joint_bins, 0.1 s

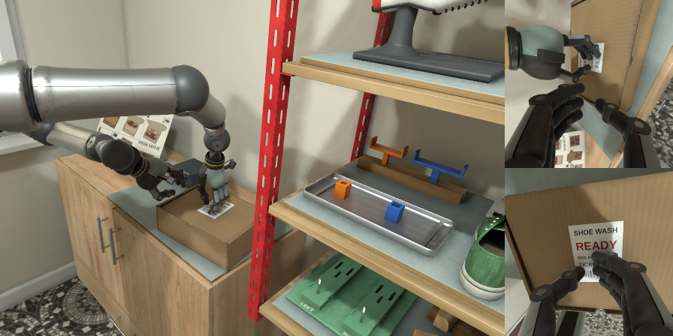R joints 92 28 -122 72 -54 15 -136, 629 -208 133, 3 14 -99, 8 -99 -14, 10, tips 0 -15 145, 23 13 147, 0 13 147, -23 22 150. L joints 48 -4 -84 93 -4 -99 90, 518 -169 220, 74 4 -68, -67 -4 -74, 16, tips 0 18 144, 23 -15 146, 0 -15 146, -23 -16 146. Torso joints 859. Base. Camera -59 -926 755, 70 56 -44, 65 -76 6

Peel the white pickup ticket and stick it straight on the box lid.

127 125 127 120 128 132 124 22 128 128 128 128 128 128 128 128 128 128 126 128 128 128 128 128 128 128 128 32 128 128 128 128 128 128 128 128 128 128 128 128 128 128 128 128
